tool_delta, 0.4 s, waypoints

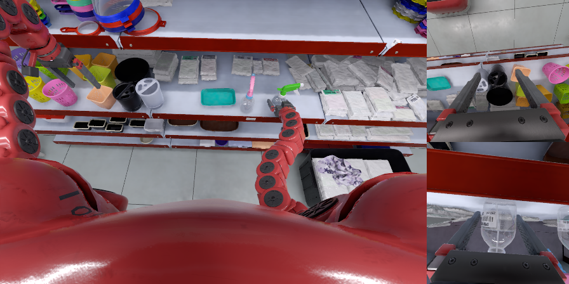R 330 736 581, 3 50 86, -100 0 4, 80. L -445 469 443, 0 100 9, -100 0 4, 80. Camera 771, 0 90 43, 100 0 0

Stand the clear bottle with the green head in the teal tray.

R500500501500500500493 L500500500
